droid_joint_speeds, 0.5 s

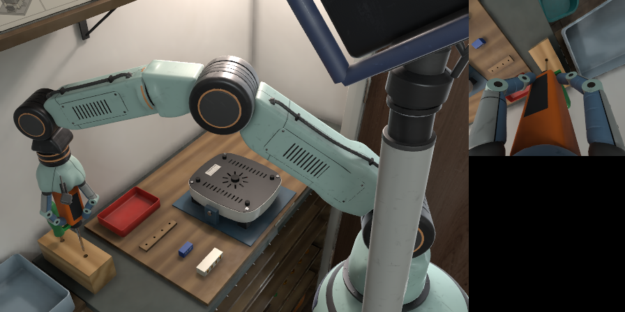R joints -25 44 59 -2 71 -5, 577 272 218, 1 1 -100, 86 51 2, 42, tips 0 -29 146, 22 13 146, -27 16 146. Torso joints 299. Base. Camera -98 617 892, 45 -65 -61, -82 -57 0

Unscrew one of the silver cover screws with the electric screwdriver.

[0.05, -0.09, 0.14, 0.01, -0.04, -0.05, 0.82, 0.000, 0.033, -0.022, -0.037, -0.022, -0.035, 0.037, -0.023, -0.034, 0.000, 0.000, 0.000, 0.000]
